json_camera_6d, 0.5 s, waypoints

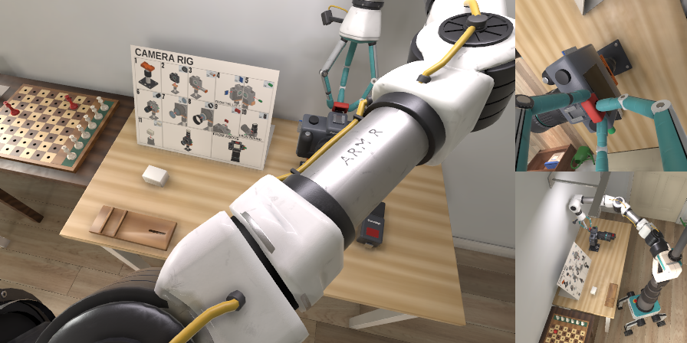R 197 -164 691, -8 78 62, 94 -15 31, 20, tips 0 -23 199, -1 0 192, -21 14 200. Base. Camera 767, 2 -53 -85
{"arm": {"position": [0.197, -0.164, 0.691], "rotation": [-0.331, -0.604, 0.725, 0.940, -0.146, 0.308], "gripper": 0.020, "thumb": [0.000, -0.023, 0.199], "index": [-0.001, 0.000, 0.192], "middle": [-0.021, 0.014, 0.200]}, "base": [0.000, 0.000, 0.000]}

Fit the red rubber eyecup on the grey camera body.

{"arm": {"position": [0.197, -0.145, 0.721], "rotation": [-0.329, -0.605, 0.725, 0.941, -0.146, 0.305], "gripper": 0.000, "thumb": [0.000, -0.003, 0.194], "index": [-0.004, -0.002, 0.192], "middle": [0.003, -0.001, 0.191]}, "base": [0.000, 0.000, 0.000]}
